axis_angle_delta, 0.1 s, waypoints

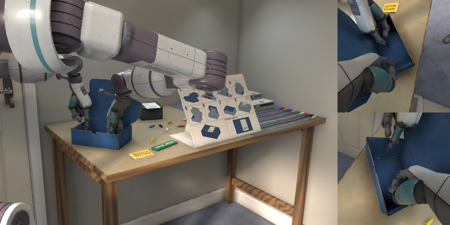R 612 -173 43, -29 -18 -94, 78 52 -34, 0, tips 44 96 117, 40 135 150, 7 50 80. L 698 63 93, 9 51 -85, -3 86 51, 0, tips 45 -95 117, 43 -143 147, 8 -50 80. Base. Camera -805 -580 557, 96 13 -26, 14 -99 1

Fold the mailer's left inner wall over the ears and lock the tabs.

right position: -0.3 -0.2 -1.0; rotation: -0.63 0.76 0.14 3.3; thumb: 0.0 0.0 0.0; index: 0.2 0.1 0.0; middle: 0.0 0.0 0.0
left position: 0.2 0.3 -0.3; rotation: 0.99 -0.11 0.12 3.5; thumb: 0.0 -0.1 0.1; index: -0.1 0.4 0.2; middle: 0.0 0.0 0.0
base: 0.0 0.0 0.0
